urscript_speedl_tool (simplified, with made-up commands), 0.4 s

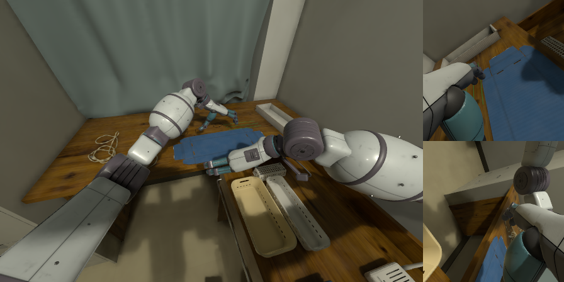R 83 410 361, -16 77 62, -95 4 -30, 119, tips 22 -45 130, 30 159 130, 6 160 131. L 41 449 649, 1 100 0, -95 1 -31, 119, tips 22 45 130, 30 -160 131, 6 -160 131. Base. Head -9 40. Camera 610, 0 64 77, 100 0 0

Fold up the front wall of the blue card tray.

right: speedl(in_tool([0.000, 0.000, 0.000, 0.00, 0.00, 0.00]), a=5)
right: rq_move(0)
right: set_thumb([0.000, 0.000, 0.000])
right: set_index([0.000, 0.000, 0.000])
right: set_middle([0.000, 0.000, 0.000])
left: speedl(in_tool([-0.024, 0.006, 0.116, 0.00, 0.00, 0.02]), a=5)
left: rq_move(0)
left: set_thumb([0.000, 0.000, 0.000])
left: set_index([0.000, 0.000, 0.000])
left: set_middle([0.000, 0.000, 0.000])
set_base([0.000, 0.000, 0.000])
set_head([0.00, 0.00])
